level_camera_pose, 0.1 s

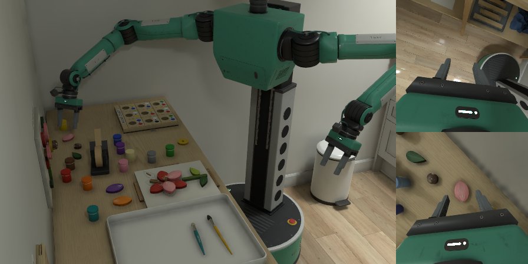R -572 873 1693, -11 94 -33, -95 0 31, 66. L 466 813 1268, -37 91 -20, -48 0 88, 56. Base. Camera 936, 0 47 88, 100 -1 0
R357718673489594467405500531066 L616703567463591480452500588056 B500500500

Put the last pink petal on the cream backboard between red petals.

R357721673489594467405500532066
